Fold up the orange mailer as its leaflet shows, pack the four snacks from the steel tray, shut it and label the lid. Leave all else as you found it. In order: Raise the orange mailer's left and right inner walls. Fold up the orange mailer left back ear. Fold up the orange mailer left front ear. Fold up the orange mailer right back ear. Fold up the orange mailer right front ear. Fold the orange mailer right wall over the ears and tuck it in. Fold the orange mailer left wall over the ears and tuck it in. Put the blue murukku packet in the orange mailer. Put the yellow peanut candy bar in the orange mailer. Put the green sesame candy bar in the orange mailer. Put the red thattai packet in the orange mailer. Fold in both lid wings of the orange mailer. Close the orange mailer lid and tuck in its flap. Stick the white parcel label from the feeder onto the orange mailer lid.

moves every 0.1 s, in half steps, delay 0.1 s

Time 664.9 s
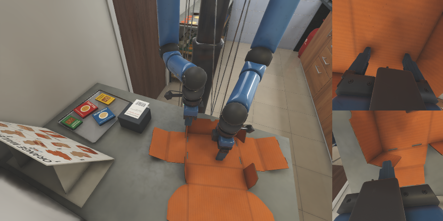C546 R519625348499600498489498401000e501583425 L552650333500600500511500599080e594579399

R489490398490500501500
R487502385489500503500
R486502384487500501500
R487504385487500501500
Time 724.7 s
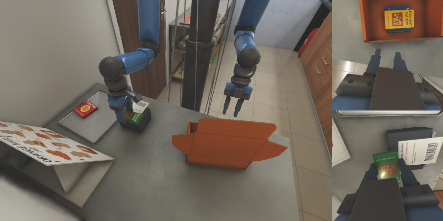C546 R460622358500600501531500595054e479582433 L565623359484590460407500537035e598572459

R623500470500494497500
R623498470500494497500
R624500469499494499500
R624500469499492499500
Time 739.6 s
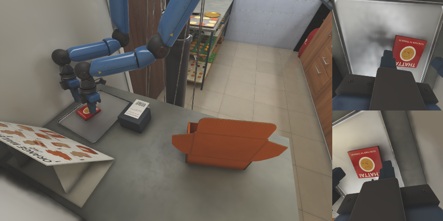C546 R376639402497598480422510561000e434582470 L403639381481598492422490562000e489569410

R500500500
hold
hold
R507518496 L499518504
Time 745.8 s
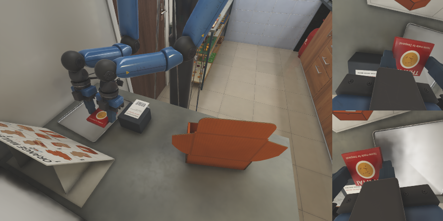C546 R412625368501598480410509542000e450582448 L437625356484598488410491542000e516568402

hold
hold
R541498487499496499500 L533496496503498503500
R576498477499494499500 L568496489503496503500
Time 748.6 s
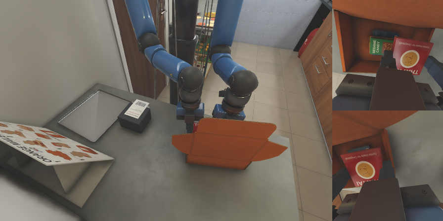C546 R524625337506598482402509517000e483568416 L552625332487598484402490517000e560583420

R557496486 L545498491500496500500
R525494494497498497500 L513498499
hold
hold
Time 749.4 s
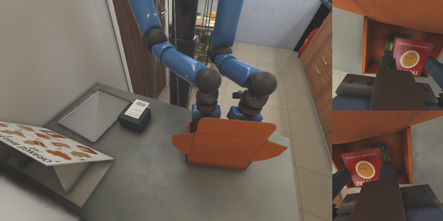C546 R533625335506598481401509514000e487565413 L561625331488598484401491514000e560583418

R507532499 L494536503
R506548500 L493550504
R507550499 L494552503
R507542499 L496544504
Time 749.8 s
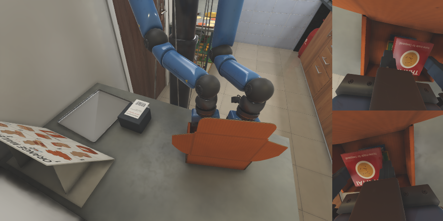C546 R533634335506598482401509514000e487564412 L561633331488598484401491514000e560583420

R507528499 L496532504
R507516499 L494520503
R507508499 L494510503
R504502499 L497504503
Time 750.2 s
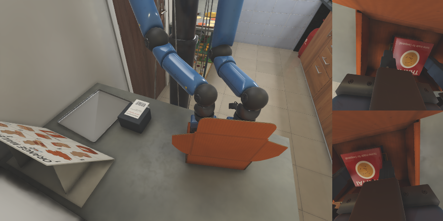C546 R533640335506598481401509514000e488563411 L561640331488598484401491514000e560583420

R500498500 L501502501
R493498501 L508500500
R487498501 L513498499
R487498501 L511498500
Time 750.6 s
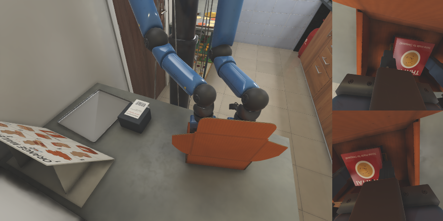C546 R532640335507598481401510514000e486564412 L562640331488598484402490514000e560583420

L506498500
hold
hold
hold
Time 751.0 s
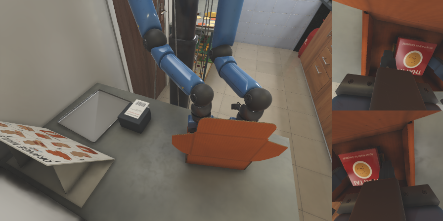C546 R531640335507598481402510514000e486565413 L563640330487598484402490514000e561583419

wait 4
R492448500500498500500 L501480501
R476400504500492500510 L501460501
R439410518497480500508 L501452501
R405442530493466501511 L500452503
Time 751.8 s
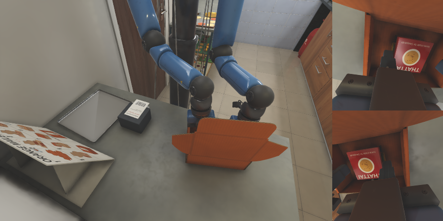C546 R528626335509598480401511509000e480570418 L564634331487598484402490514000e561583419

R385464533492460503500 L499452501
R380474533490456504510 L500454500500498500510
R380480533490456504500 L501472499501498501509
R383480533490456504509 L501490499501500501516
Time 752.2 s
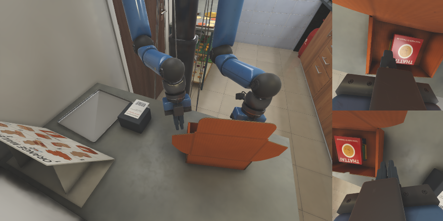C546 R503618342514596477403508478017e466578431 L564624331487598484401489514000e561583418

R383480533490456504500
R381478534490456504505 L500498500500500500514
R380478536490456504500
R378480534490456504506 L499500501500500500518
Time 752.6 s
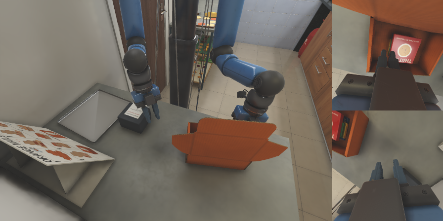C546 R477613349519595475415503447028e458581441 L564624331487598484402489514021e561583418

R380480533490456504500
R381478534490456504506 L500500500500500500508
R381478534490454504500
R390480531493458504500
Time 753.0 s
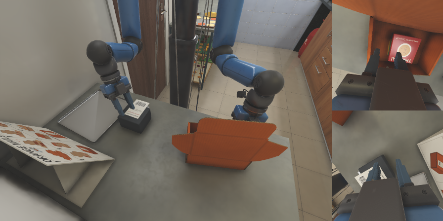C546 R451609357526593475437496422040e453582444 L564624331487598484402489514040e561583418

R431488518494474503500
R476496507
R497500503
hold
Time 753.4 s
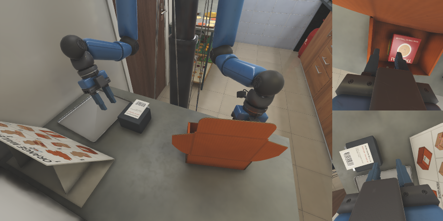C546 R439607360529593475451492413040e450581443 L564624331487598484402489514040e561583418

hold
hold
B500502502
B498510509
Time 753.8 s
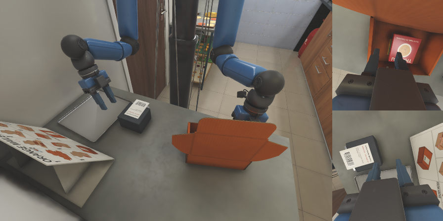C546 R439607360528593476450492413040e451581443 L564624331487598484402489514040e561583418

B496521519
L508502500500500500500 B494532529
B493539536
B491544540
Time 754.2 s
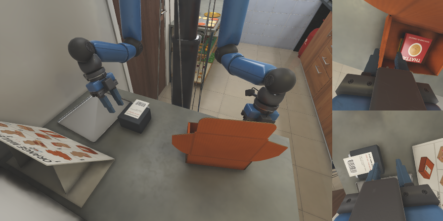C546 R455607354531592478456493410040e465581436 L582623333489598483401490507040e577583420

B491546541
B491544540
L494496503 B492539537
B493532531
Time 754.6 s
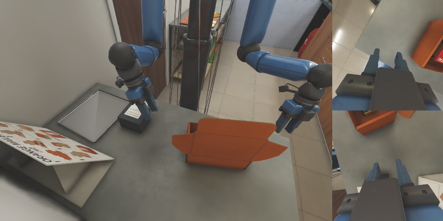C546 R491607345532593482468493406040e488581429 L620624341490598482401489494040e602583426

B496524523
B498514513
hold
hold
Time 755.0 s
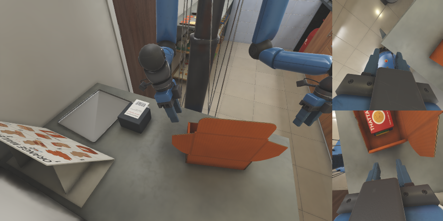C546 R508606343533593483474492404040e497581427 L636624346491598481401489489040e611583430

hold
hold
hold
hold
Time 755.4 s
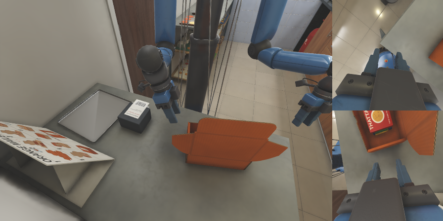C546 R505607343534593483473493404040e497581427 L634624346492598482401490489040e610583429

hold
hold
hold
hold
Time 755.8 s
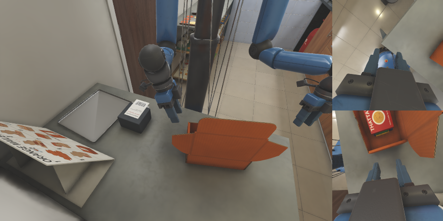C546 R507607343533593484474492404040e497581427 L635624346491598482401489489040e610583430

R492498492500496500500 L480490483494524500500
R484496482499494501500 L463482463492550500500
R482496476497494500500 L458478455489560500500
R482496476499494499500 L458478455489558500500
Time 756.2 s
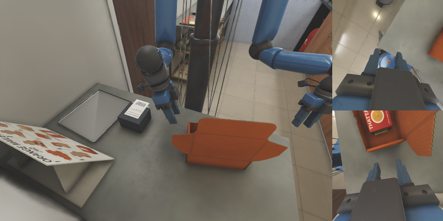C546 R504606341534593484476492403040e496581423 L629621341487597480401490513040e611582425

R482496479499492499500 L456480456490558501500
R482496479499492501500 L455478458490558501500
R483496477499494501500 L456476459489558500500
R484496476497496500500 L458478458487558501500
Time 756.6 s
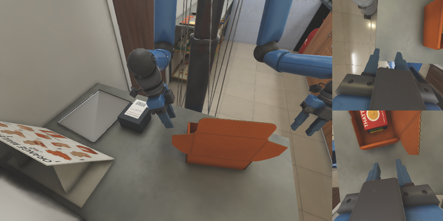C546 R500606335535593485482491402040e494579417 L620617331478595480417492556040e613580416

R487498476497496500500 L458478458487558501500
R489498475500496500500 L458478458489558500500
R490498473500496500500 L458478458489558500500
R491498472 L456478456490558501500
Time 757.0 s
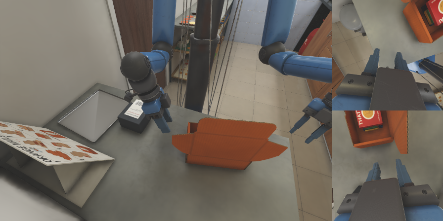C546 R497605330536592485485490402040e492577412 L610612322469594484450499587040e613577405

R491498472 L455478458490558501500
R491498472499498501500 L458478458489558500500
R493498473 L458478458487558501500
R494498475500498500500 L460478460489554500500
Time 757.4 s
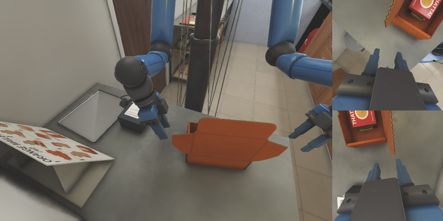C546 R496605324535592485487490401040e491574406 L601607312463593492493506600040e612571392

R496498484 L476486476494532500500
L492496494497510500500
hold
hold
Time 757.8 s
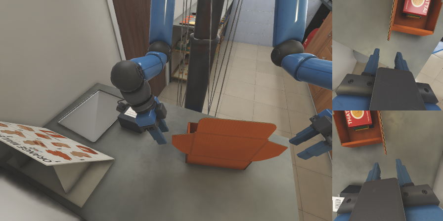C546 R495605320536592486487490401040e490573404 L596605307462592496513510599040e611568388

R501498501
hold
R501500499 L501500499
L503500500
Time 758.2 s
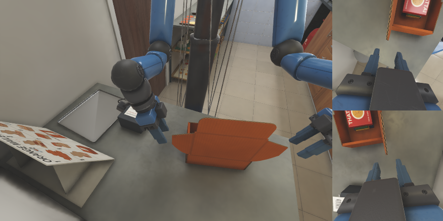C546 R495605321536592486487490401040e490573404 L596605308462592495513510599040e611568388

hold
L501500501
hold
hold
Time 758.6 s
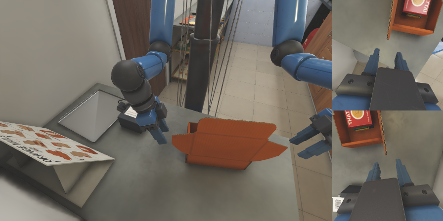C546 R495605321536592486487490401040e491573404 L597605308462592495512510599040e612569388

R516500499501500501494 L482500501503500497495
R530500496504500504489 L462500501504502496490
R534500494506502506500 L455498503503502494500
R535500496506502506484 L455498503504500493484
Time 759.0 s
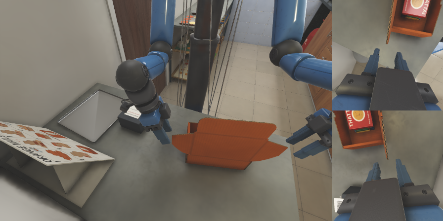C546 R499605320534593488487491401040e493573403 L591605308464593497514508599040e609568388

R537500497504502504500 L455498503504500493500
R533498496504502504476 L459498501503502494476
R520498497 L475498503
L492498500501500499500
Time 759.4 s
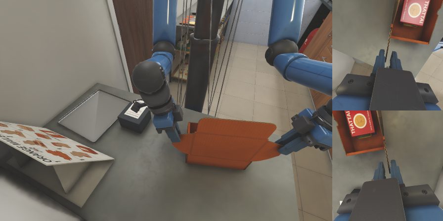C546 R507605319530595490486494401004e496572401 L582605308468595500515505599004e604567386

R503500500 L497500500
R503500500500502500500 L497500503500498500500
R504500507499514499500 L499500510499486501500
R506500514497530497500 L499498516499470501500
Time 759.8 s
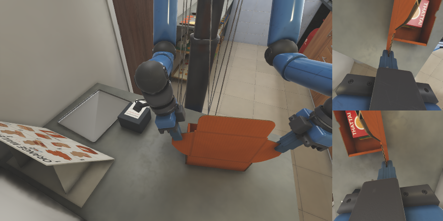C546 R507605319530595490484495401002e496573402 L582605309468595500512505599002e605568388

R509500523497544497500 L497500525497454503500
R513500530496556496500 L494500531497444503500
R517500531496564496500 L492500534497436506500
R521500530496568496500 L490500535497432506500
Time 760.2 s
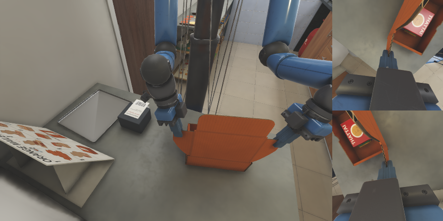C546 R508605324526594477449493414002e498578414 L582605314469594486476507597002e605575400

R524504527494570494500 L486502534497430506500
R525504525494570494500 L482504530499430507500
R528504523496568493500 L479504527499432507500
R530504518496568493500 L477504525499432507500
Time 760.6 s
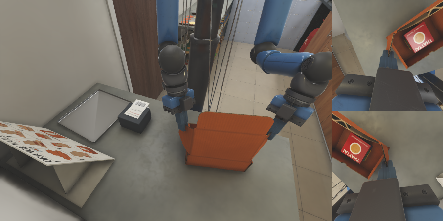C546 R513605330513592463412494453002e501581427 L579606320477592468429506570002e603580415

R531504514496568493500 L475504523500430508500
R530504510494568492500 L475502520499432510500
R528504506494564492500 L475502514497436508500
R525506506493556493500 L477504514496444510500
